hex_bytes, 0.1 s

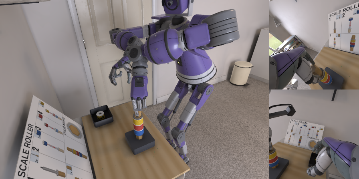R -91 371 705, 5 91 -42, -93 -11 -34, 58, tips 15 10 124, 24 83 125, 6 83 125, -10 40 66. L -16 393 496, -1 100 0, 3 0 100, 26, tips 15 -19 124, 15 -75 125, 6 -43 74, -10 -40 66. Base. Camera 607, -3 51 86, 100 7 0

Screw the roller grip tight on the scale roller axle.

8008008008008008006408008008008008008008008008008008008007FF8058058027FE557C8D8017C780080083C800800800800800800800800800800
